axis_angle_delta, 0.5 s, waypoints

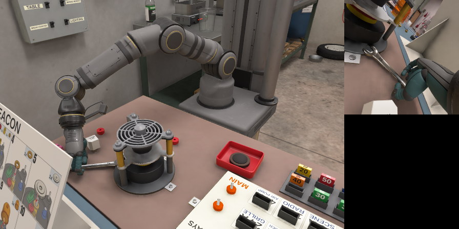R 623 -63 1, 2 8 -100, 69 72 7, 13, tips 14 21 91, 15 57 92, 5 37 62. Base. Camera 852 441 470, -65 -55 -52, -64 77 -2

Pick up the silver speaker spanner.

position: 0.0 -0.1 -0.2; rotation: -0.32 -0.91 -0.26 0.1; gripper: 0.6; thumb: 0.0 0.5 0.0; index: 0.0 -0.5 0.0; middle: 0.0 0.0 0.0
base: 0.0 0.0 0.0
